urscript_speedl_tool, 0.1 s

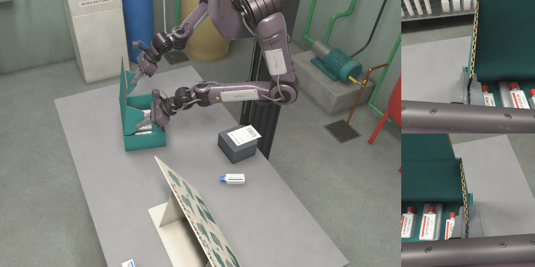R -251 954 1270, -61 77 -18, -31 -2 95, 2. L -202 982 1033, -82 56 -11, -11 2 99, 2. Base. Camera 1118, 2 70 71, 100 -3 0

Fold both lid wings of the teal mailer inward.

speedl(in_tool([-0.078, -0.019, 0.000, -0.16, 0.69, 0.48]), a=5) # right
rq_move(255) # right
speedl(in_tool([-0.062, 0.025, -0.003, 0.33, 0.68, -0.30]), a=5) # left
rq_move(254) # left
set_base([0.000, 0.000, 0.00])
